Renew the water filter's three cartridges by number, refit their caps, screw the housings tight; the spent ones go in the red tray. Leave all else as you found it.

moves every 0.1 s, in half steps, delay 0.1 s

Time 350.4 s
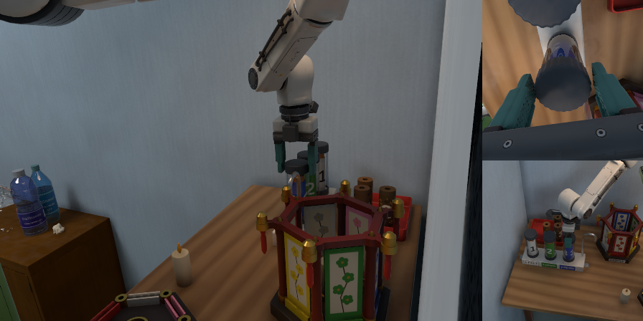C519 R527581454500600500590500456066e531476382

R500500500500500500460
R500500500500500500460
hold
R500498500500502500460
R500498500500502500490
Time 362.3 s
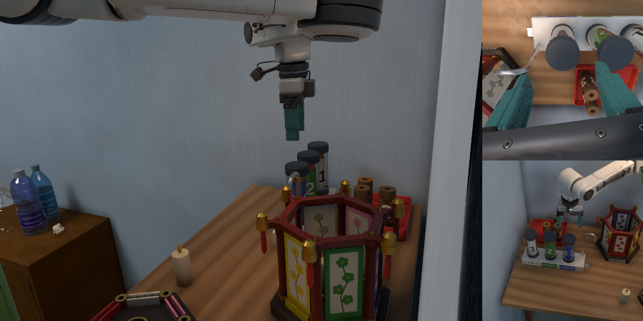C519 R527556454500600500529500596073e530491368

R500496500
hold
hold
hold
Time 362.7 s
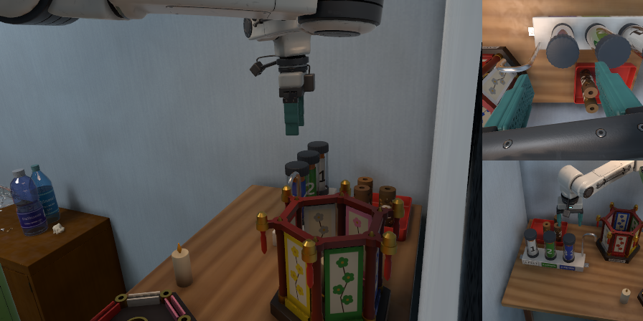C519 R527555454500600500529500596073e530491368

hold
hold
hold
hold
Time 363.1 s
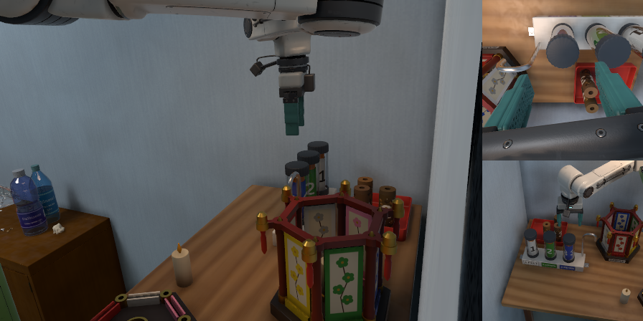C519 R527555454500600500529500596073e530491368

hold
hold
hold
hold
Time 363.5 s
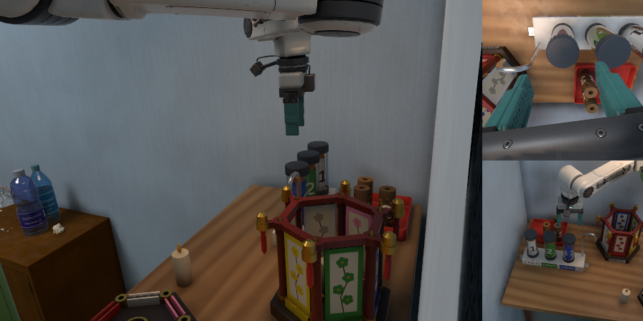C519 R527555454500600500529500596073e530491368

done
